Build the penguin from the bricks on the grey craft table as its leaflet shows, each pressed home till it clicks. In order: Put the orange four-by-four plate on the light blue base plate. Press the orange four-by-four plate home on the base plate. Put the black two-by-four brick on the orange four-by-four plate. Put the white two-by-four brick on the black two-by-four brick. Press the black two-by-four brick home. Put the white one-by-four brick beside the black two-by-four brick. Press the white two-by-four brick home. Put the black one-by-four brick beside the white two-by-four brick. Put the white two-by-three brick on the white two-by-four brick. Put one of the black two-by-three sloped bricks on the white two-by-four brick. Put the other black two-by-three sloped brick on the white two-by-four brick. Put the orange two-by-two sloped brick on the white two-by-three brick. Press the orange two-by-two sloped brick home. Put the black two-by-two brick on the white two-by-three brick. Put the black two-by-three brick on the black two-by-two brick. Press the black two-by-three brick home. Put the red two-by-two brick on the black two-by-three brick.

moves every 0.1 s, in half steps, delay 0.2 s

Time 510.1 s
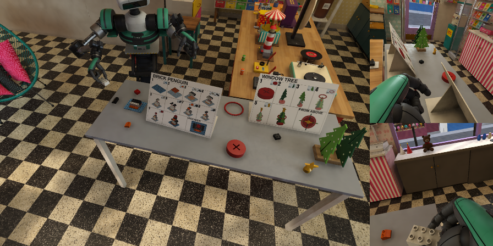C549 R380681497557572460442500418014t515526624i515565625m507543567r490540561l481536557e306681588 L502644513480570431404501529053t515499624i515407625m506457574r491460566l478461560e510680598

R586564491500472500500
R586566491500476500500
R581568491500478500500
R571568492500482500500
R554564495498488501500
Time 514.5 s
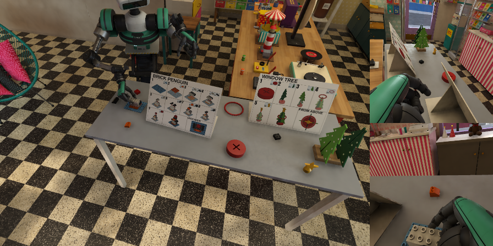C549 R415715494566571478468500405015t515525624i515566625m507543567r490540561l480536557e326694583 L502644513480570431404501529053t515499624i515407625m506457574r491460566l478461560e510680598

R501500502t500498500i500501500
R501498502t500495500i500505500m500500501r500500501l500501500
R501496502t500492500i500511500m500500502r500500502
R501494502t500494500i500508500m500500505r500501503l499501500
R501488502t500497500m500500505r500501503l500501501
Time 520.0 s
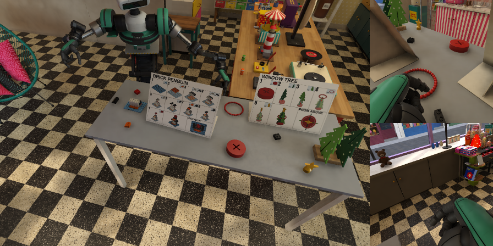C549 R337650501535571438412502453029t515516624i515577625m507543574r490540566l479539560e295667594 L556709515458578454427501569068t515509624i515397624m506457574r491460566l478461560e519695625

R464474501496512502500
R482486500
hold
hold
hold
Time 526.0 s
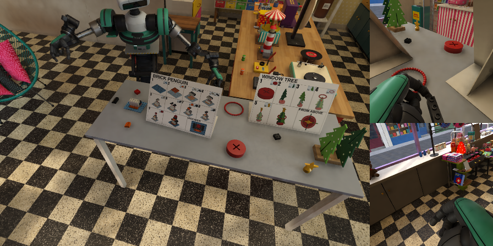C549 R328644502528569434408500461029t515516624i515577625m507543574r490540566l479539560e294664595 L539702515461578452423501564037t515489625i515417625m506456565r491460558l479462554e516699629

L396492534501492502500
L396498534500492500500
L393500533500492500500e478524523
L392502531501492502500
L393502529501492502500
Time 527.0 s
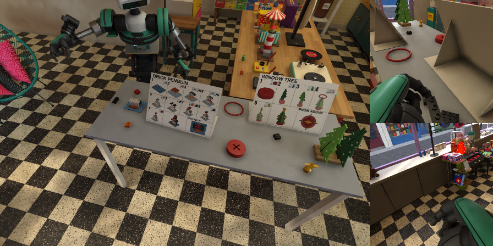C549 R328644502528569434408500461029t515516624i515577625m507543574r490540566l479539560e294664595 L485700528470578445413502549037t515489625i515417625m506456565r491460558l479462554e503713633

L394500479500492500500
L396500469500492500500
L396500462500492500500
L398500456500492500500e427492425
L402500454500492500500e426486432
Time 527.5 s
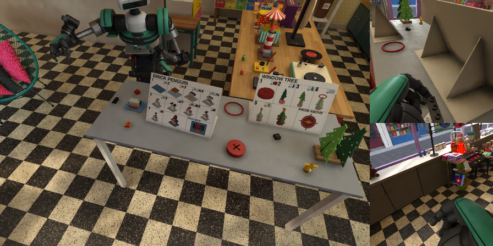C549 R328645502528569434408500461029t515516624i515577625m507543574r490540566l479539560e294664595 L455700520476578442408502540038t515489625i515417625m506456565r491460558l479462554e488715615

L403502453500492500500e423482439
L403508453500492500500e421480449
L404518455500492500500e423480457
L410526457e429480467
L428542466498496501500e446488483
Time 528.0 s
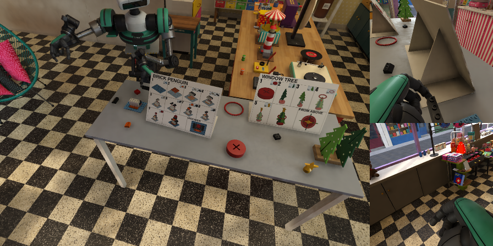C549 R328645502528569434408500461029t515516624i515577625m507543574r490540566l479539560e294664595 L430703508481578441406502533038t515489625i515417625m506456565r491460558l479462554e467710600

L449552477
L474552489501498502500
L493540495
L500522500
hold
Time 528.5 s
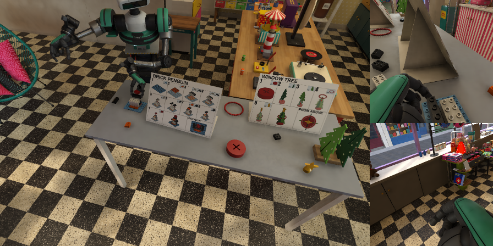C549 R328645502528569434408500461029t515516624i515577625m507543574r490540566l479539560e294664595 L421714503482578440405502531038t515489625i515417625m506456565r491460558l479462554e458709598

L501500502
hold
L501500497
L498500492
L495498487497498499500
L494498489
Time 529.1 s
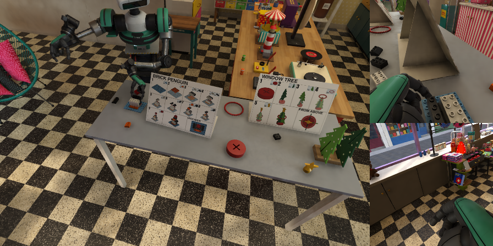C549 R328645502528569434408500461029t515516624i515577625m507543574r490540566l479539560e294664595 L421715503482578440405501531038t515489625i515417625m506456565r491460558l479462554e458709598

hold
L500500500
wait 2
L499500498
L498500496501502502500
L499502498
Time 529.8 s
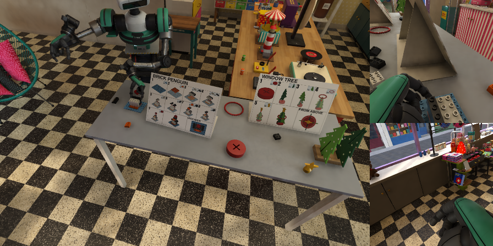C549 R328645502528569434408500461029t515516624i515577625m507543574r490540566l479539560e294664595 L420715501483578439405502530038t515489625i515417625m506456565r491460558l479462554e457708598

L500504500
L500504500
L500506500
L500510500
L500514500
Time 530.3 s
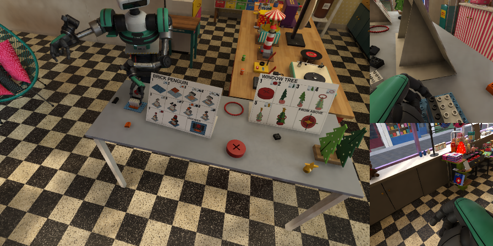C549 R328644502528569434408500461029t515516624i515577625m507543574r490540566l479539560e294664595 L420716501481578440405501531037t516489625i515417625m506456565r491460558l479462554e457709598

L500518500
L500522500
L499524498
L499528498
L501528497
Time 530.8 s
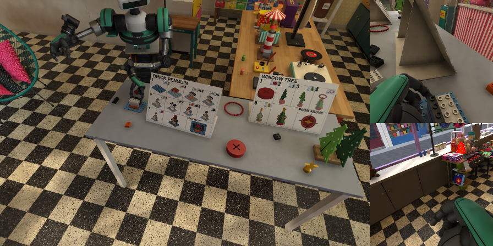C549 R328644502528569434408500461029t515516624i515577625m507543574r490540566l479539560e294664595 L420716501481577439405501531037t518489625i516417626m506456565r491460558l479462554e458709599

hold
hold
L501512497503500501500
L500500500500500500500
L500498500500500500500
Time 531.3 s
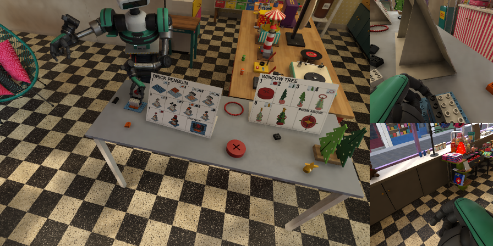C549 R328644502528569434408500461029t515516624i515577625m507543574r490540566l479539560e294664595 L420716501481576438405501532037t519489625i516417626m506456565r491460558l479462554e458710599

hold
L501500502
hold
hold
hold
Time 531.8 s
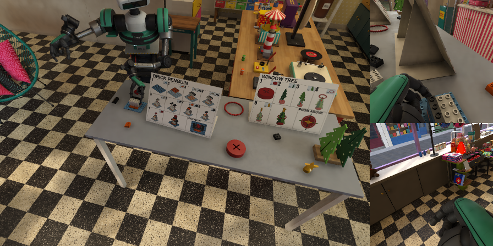C549 R328644502528569434408500461029t515516624i515577625m507543574r490540566l479539560e294664595 L420716501480576438405501532037t517489625i515417625m506456565r491460558l479462554e458710599

hold
L499498498504500498500
L498496496509502495500
hold
L499500498
L500504500
L501506502
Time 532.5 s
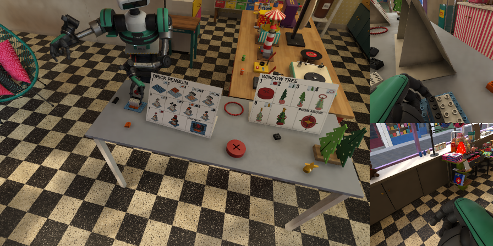C549 R328645502528569434408500461029t515516624i515577625m507543574r490540566l479539560e294664595 L420716501482579442405502532037t516489625i515417625m506456565r491460558l479462554e457708598

L501510502e506500499
L500514500
L500518500
L500522500
L499526498
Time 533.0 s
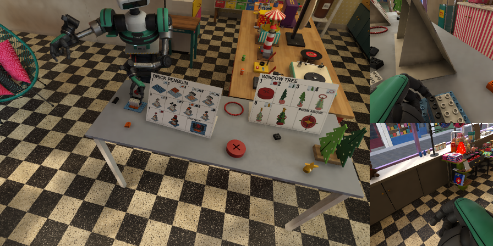C549 R328644502528569434408500461029t515516624i515577625m507543574r490540566l479539560e294664595 L420716501481578441405502532037t518489625i515417625m506456565r491460558l479462554e458708598

L501528497
L501528497
hold
hold
L501514497502500499500
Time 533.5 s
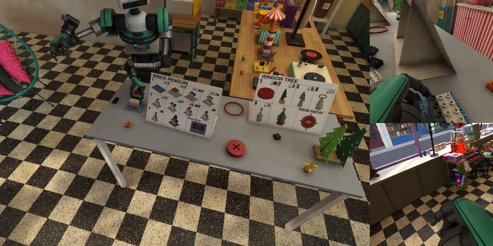C549 R328644502528569433408500461029t515516624i515577625m507543574r490540566l479539560e294664595 L420716501481578440406502533037t520489624i516417626m506456565r491460558l479462554e458709598

L502500499500500500500
L500498500
L500498500
L500498500
hold
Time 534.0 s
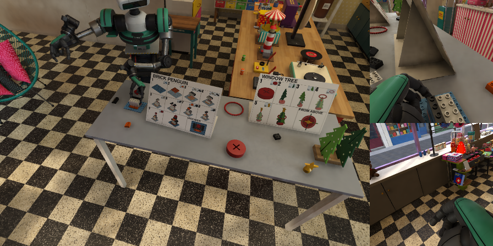C549 R328645501528569434408500461029t515516624i515577625m507543574r490540566l479539560e294664595 L420716501481578440406502533037t518489625i515417625m506456565r491460558l479462554e458709598

hold
hold
L500496500501500502500
L498494501
L498496501501502502500
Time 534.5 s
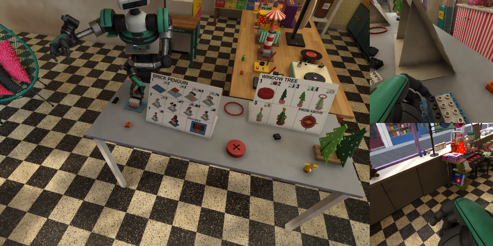C549 R328644502528569434408500461029t515516624i515577625m507543574r490540566l479539560e294664595 L420716501481578440406502533037t517489625i515417625m506456565r491460558l479462554e458709598

hold
L500504500
L500504500
L498504501
hold
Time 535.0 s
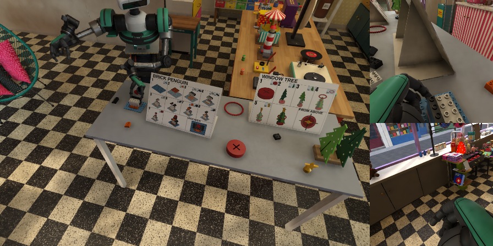C549 R328644502528569434408500461029t515516624i515577625m507543574r490540566l479539560e294664595 L420716501480578441406501534037t517489625i515417625m506456565r491460558l479462554e458709598

L499500503
L504500503
L504500500
L503500496
L500500496
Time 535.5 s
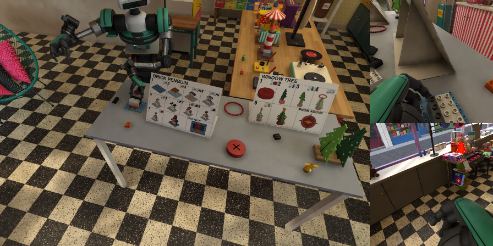C549 R328645502528569434408500461029t515516624i515577625m507543574r490540566l479539560e294664595 L420716501480578441406501534037t517489625i515417625m506456565r491460558l479462554e458709599

L498500496
L498500501
hold
L501504502
L501510502
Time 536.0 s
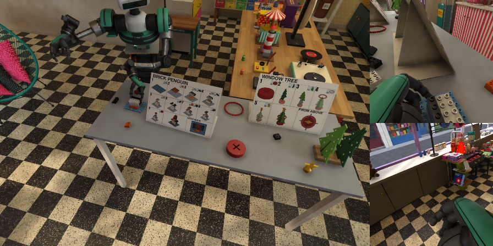C549 R328645502528569434408500461029t515516624i515577625m507543574r490540566l479539560e294664595 L420716501480578441406501534037t517489625i515417625m506456565r491460558l479462554e458709598

L501512502
L500516500
L500520500
L500522500
hold
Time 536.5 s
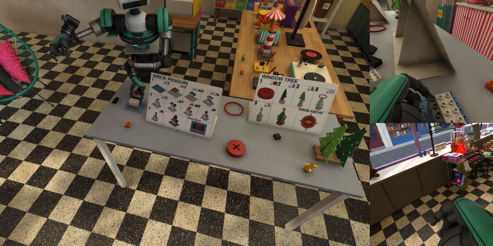C549 R328644502528569434408500461029t515516624i515577625m507543574r490540566l479539560e294664595 L420717501480577440406501533037t518489625i516417626m506456565r491460558l479462554e458710599

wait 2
L500512500502500499500t499472495i501527495l500500501
L500508500500500500500t499491500i500509500l500500501
L502506499t500501500i500499500l501500500
L502504499t500501500i500499500l500500499
L500502500t500501500i500498500
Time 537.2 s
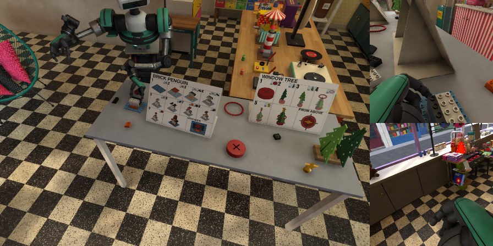C549 R328645502528569434408500461029t515516624i515577625m507543574r490540566l479539560e294664595 L420717501480577439406502534039t519491625i516416626m506456565r491460558l479462554e459710599

Lt499501500i500498500
L500496500t499506500i500495500m500500501r500500502l501500501
L500494500t498510500i500490500m500500505l501500502
L500488500t498507500i500493500m500500506r499499505l500499504
L500482500t498503500i500498500m500500506r500500504l500500503e504494491
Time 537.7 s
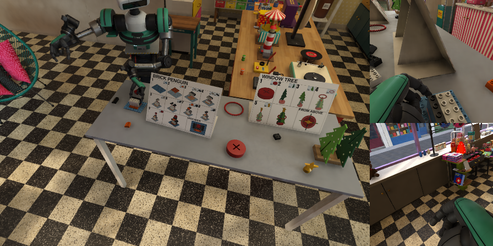C549 R328644502528569434408500461029t515516624i515577625m507543574r490540566l479539560e294664595 L420717501480577440406501534050t518497625i516409626m506457567r491460559l479462554e459710599

L500474500i499501500m500500504r500501503
L501466502m500500503r500500502l500500502
L506456508500504500500r500500502
L516450518500510500500
L539456540502520499500t499499500r500500502l500499501
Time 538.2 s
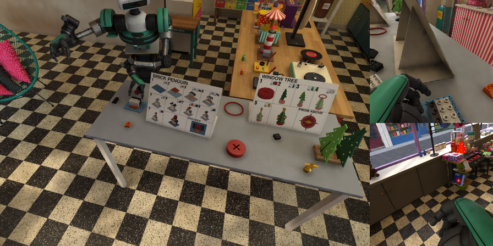C549 R328645502528569434408500461029t515516624i515577625m507543574r490540566l479539560e294664595 L420710502479577440406501535054t516500625i515407626m506457574r490460564l479462559e459708597

L559466562504528498500e583522533
L567482571504534498500e605518545
L565490568504536498500e605514554
L559496562504538498500
L559500557505538497500
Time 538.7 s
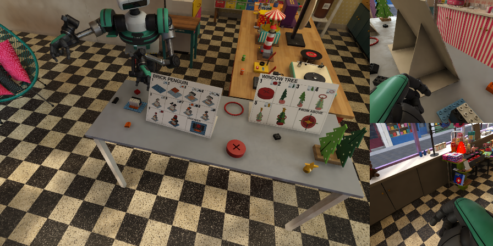C549 R328644502528569434408500461029t515516624i515577625m507543574r490540566l479539560e294664595 L433702516466579448418502557053t515500625i515407626m506457574r490460566l478461560e479712606

L561500552505536497500
L564500545504536498500
L568500535504538498500
L572500521503538496500e579468560
L577498500503536496500
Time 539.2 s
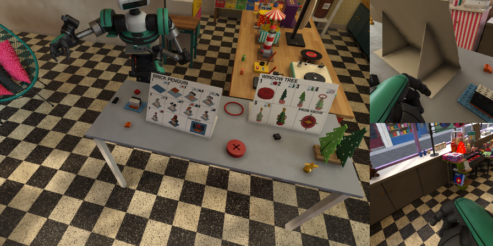C549 R328644502528569434408500461029t515516624i515577625m507543574r490540566l479539560e294664595 L451702530452581467444501583053t515500625i515407626m506457574r490460566l478461560e501711623

L579500483503536496500
L580502463503536496500
L578506450501536497500
L569518450499530498500
L556532460499524498500
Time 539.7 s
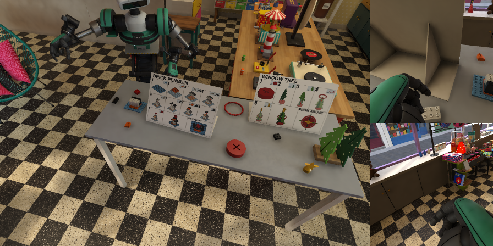C549 R328644502528569434408500461029t515516624i515577625m507543574r490540566l479539560e294664595 L469702525447584484471500596053t515500625i515407626m506457574r490460566l478461560e514701628

L533540476501518497500
L514536488501510497500
L504524498499504498500
hold
hold
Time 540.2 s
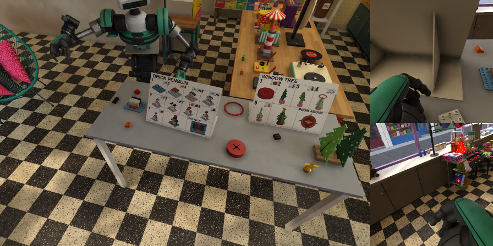C549 R328645502528569434408500461029t515516624i515577625m507543574r490540566l479539560e294664595 L477710519447584492485501599053t515499625i515407626m506457574r490460566l478461560e514700626

hold
L490512498t500499500i500501500
L482524496t500497500i500503500
L474538493i500503500
L471542492t500497500i500503500
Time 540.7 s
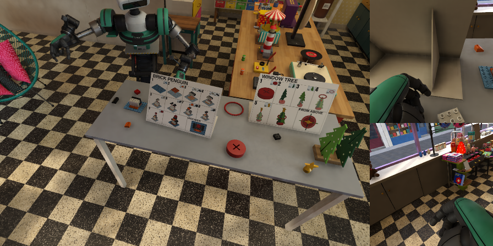C549 R328645502528569434408500461029t515516624i515577625m507543574r490540566l479539560e294664595 L475714518447584491485501599050t515498625i515409626m506457574r490460566l478461560e513702626

L472540494502500499500t500497500i500503500
L476532497t500497500i500503500
L483522498t500497500i500503500
L488516499t500497500i500503500
Lt500497500i500503500
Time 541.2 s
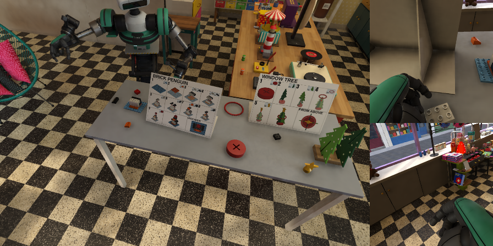C549 R328645502528569434408500461029t515516624i515577625m507543574r490540566l479539560e294664595 L469722517447585492485500599044t515494625i515413626m506457574r490460566l478461560e510705625

Lt500497500i500504500
Lt500497500
Lt500497500i500504500
L500500500i500504500
Lt500497500i500504500
Lt500497500i500505500
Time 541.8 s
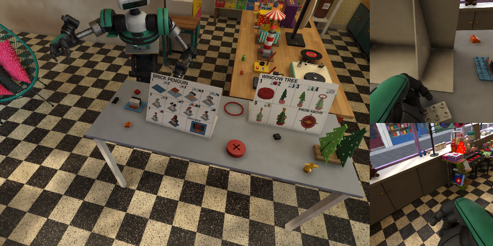C549 R328645502528569434408500461029t515516624i515577625m507543574r490540566l479539560e294664595 L468723517447585492485500599036t515489625i515419626m506457574r490460566l478461560e509705625

Lt500497500i500505500
Lt500496500i500506500
Lt500496500i500506500
Lt500496500i500506500
Lt500495500i500506500
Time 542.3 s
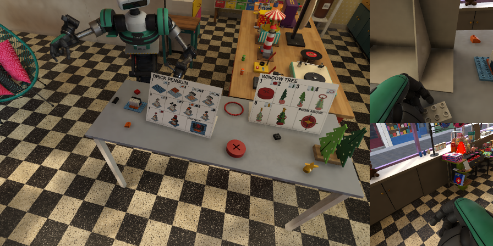C549 R328645502528569434408500461029t515516624i515577625m507543574r490540566l479539560e294664595 L468723517447585492485500599028t515485625i515426626m506457574r490460566l478461560e509705625

Lt500495500i500507500
Lt500495500i500507500
Lt500495500i500507500
Lt501493499i501507498
Lt501480495i503519493m500500498r500499498l501499498
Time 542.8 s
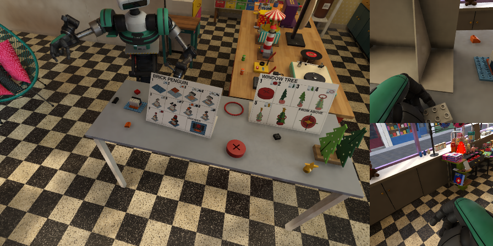C549 R328645502528569434408500461029t515516624i515577625m507543574r490540566l479539560e294664595 L468723517447585492485500599018t515479625i515435626m506457574r490460566l478461560e509705625

Lt503468489i506529486m500500497r500500497
Lt503465487i506532484m500500497l501500497
Lt504465487i507533484m500500497r500500497l500500498
Lm500500497r500500497l500500498
Lm500500497r500500497l500500498
Lm500500497r500500497l501499498
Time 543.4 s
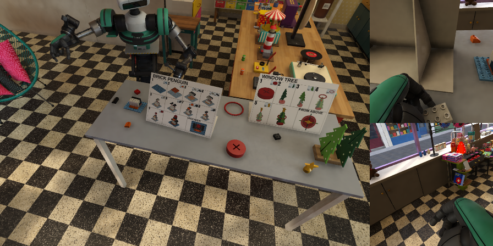C549 R328645502528569434408500461029t515516624i515577625m507543574r490540566l479539560e294664595 L468723517447585492485500599015t515477624i515437625m507456570r491460562l479460556e509705625

hold
Lm500500497r499499497l500499498
Ll501502500
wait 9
L495482498500498500500
L488464495500496500500
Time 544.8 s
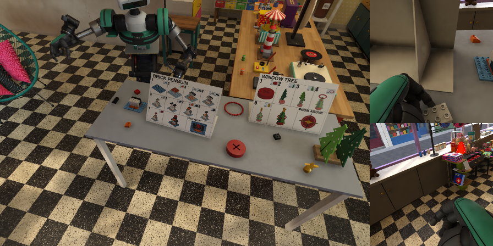C549 R328645502528569434408500461029t515516624i515577625m507543574r490540566l479539560e294664595 L468723517447585492485500599015t515477624i515437625m507456565r490459558l479461554e509705625

L471456488500488500500
L455458483500478500500
L447464480500470500500
L447472480500466500500
L450478483500464500500
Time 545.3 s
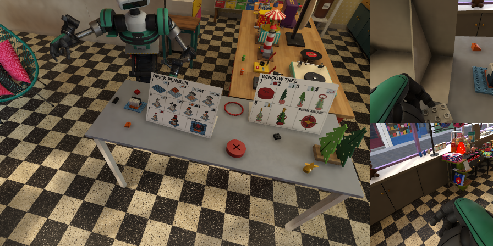C549 R328645502528569434408500461029t515516624i515577625m507543574r490540566l479539560e294664595 L461715514448585486474500596015t515477624i515437625m507456565r490459558l479461554e505706619

L453480484500464500500
L453482484500464500500
L453484484500464500500
L456484485500464500500
L456486485501466502500
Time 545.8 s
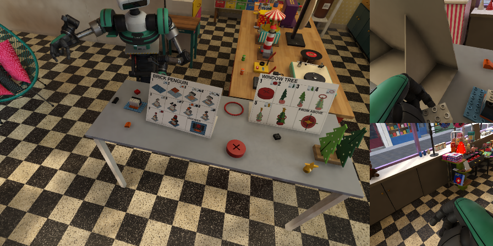C549 R328645502528569434408500461029t515516624i515577625m507543574r490540566l479539560e294664595 L449710509455584470444500583015t515477625i515437625m507456565r490459558l479461554e492710610

L455486483501466502500
L453488484502464499500e441488456
L450486483502464499500e448476453
L450486481500464500500e452468451
L447488480500466500500e441468452
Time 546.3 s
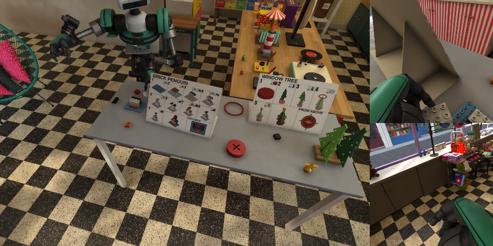C549 R328645502528569434408500461029t515516624i515577625m507543574r490540566l479539560e294664595 L438706504467584458421499561015t515477625i515437625m507456565r490459558l479461554e477707599

L441492479500466500500e428468457
L438496476500470500500
L441504477500476500500e436464468
L459518486500486500500e468474478
L481524494e492490493
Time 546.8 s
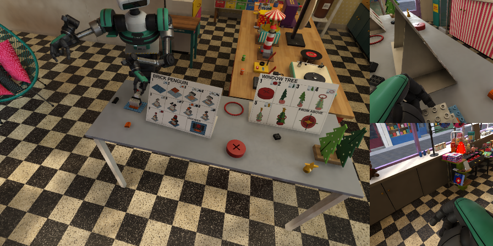C549 R328645502528569434408500461029t515516624i515577625m507543574r490540566l479539560e294664595 L423704498480584450406499535015t515477625i515437625m507456565r490459558l479461554e459699588

L496518497
hold
hold
hold
L499504503502502499500
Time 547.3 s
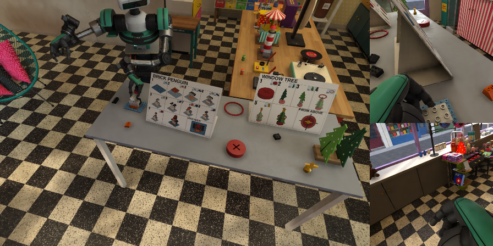C549 R328644502528569434408500461029t515516624i515577625m507543574r490540566l479539560e294664595 L420708496482584449405499531015t515477625i515437625m507456565r490459558l479461554e458697587

L499508503502504499500
L499508503
L499504503500502500500
L500502500
L500504500
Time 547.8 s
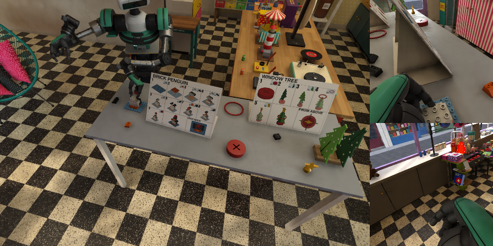C549 R328645502528569434408500461029t515516624i515577625m507543574r490540566l479539560e294664595 L419710497482585450405499533015t515477625i515437625m507456565r490459558l479461554e459698588

L500508500
L501510502
L500514500
L500518500
L500522500
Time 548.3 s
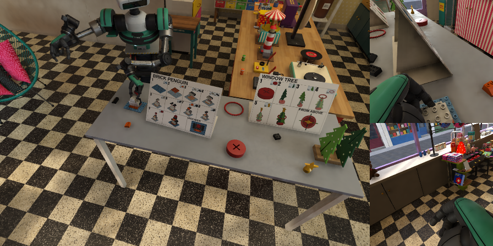C549 R328644502528569434408500461029t515516624i515577625m507543574r490540566l479539560e294664595 L419711497481584449406499533015t516477625i515437625m507456565r490459558l479461554e459699588

L500526500
L500528500
L500528500
hold
L500528500
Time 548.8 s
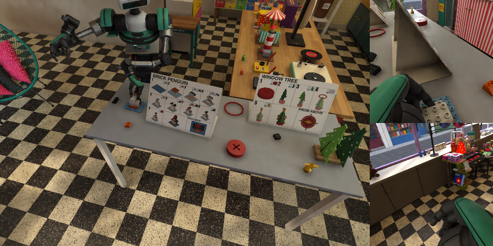C549 R328644502528569434408500461029t515516624i515577625m507543574r490540566l479539560e294664595 L419712497481583448406499533015t517477624i515437625m507456565r490459558l479461554e459700589

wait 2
L500522500t501482495i503518494l500501500
L500514500502500499500t499500500i500501500l500500501
L498510501t500501500i500499500l500499500
L496504502t500501500i500498500l501499500
L495502503t500501499i500497500l501500500
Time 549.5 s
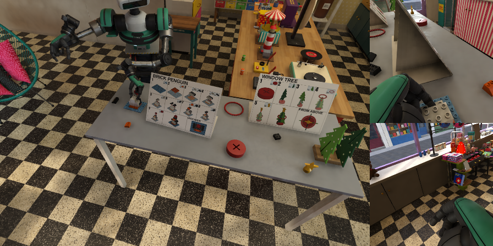C549 R328645502528569434408500461029t515516624i515577625m507543574r490540566l479539560e294664595 L420712497481583448406500533018t517479625i516437625m507456565r490459557l479461554e459700589

Lt500502500i500497500
L496502502t499506500i499490500m500500504r500500502l500500502
L496498502t499509500i499482500m500500506r500499504l500500503
L498492501t498513500i499475499m500500506r500501505
L500484500t499515500i500474498m499500505r500500503
